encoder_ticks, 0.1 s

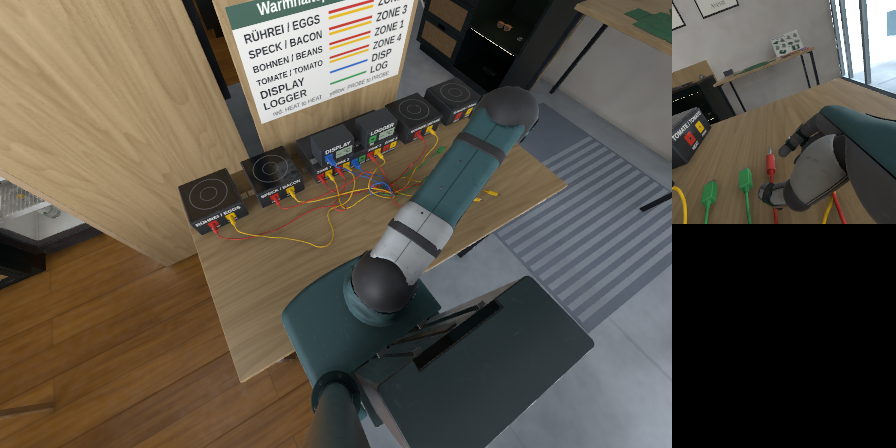R joints 71 57 113 -57 71, 298 -569 847, 75 -43 -50, -50 -87 0, 25, tips 16 19 124, 16 74 126, 6 44 75. Torso joints 646. Base. Head -31 62. Camera -5 140 1579, 40 -24 -88, -51 -86 0
2853,2699,3338,1400,2856,25,16,19,124,16,74,126,6,44,75,646,0,0,2048,1697,2753

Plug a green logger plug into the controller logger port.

2851,2701,3330,1405,2856,24,16,20,124,15,75,126,6,43,74,646,0,0,2048,1698,2753
